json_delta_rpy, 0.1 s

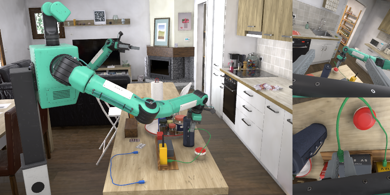R 731 -301 165, -3 26 -96, -43 -87 -22, 12. L 614 240 606, 41 -91 -7, -89 -41 19, 110. Base. Camera -142 -1482 767, 43 86 -27, 89 -45 -3

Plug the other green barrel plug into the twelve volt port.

{"right": {"position": {"x": -6.8, "y": 6.6, "z": -17.3}, "rotation": {"roll": 1.3, "pitch": 1.7, "yaw": 0.2}, "grip": 0.00}}
